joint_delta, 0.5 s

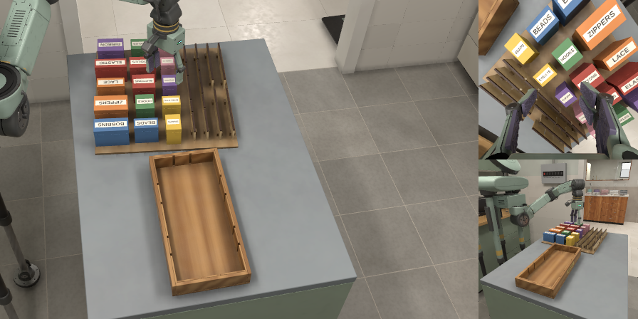R joints -72 114 71 105 -120 -101 -83, 643 95 1021, -1 0 -100, -68 74 1, 75. Torso joints 607. Base. Camera 462 -1129 2136, 21 61 -76, 97 -23 8

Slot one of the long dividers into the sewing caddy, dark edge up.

R613481630323573541197443 B500500500
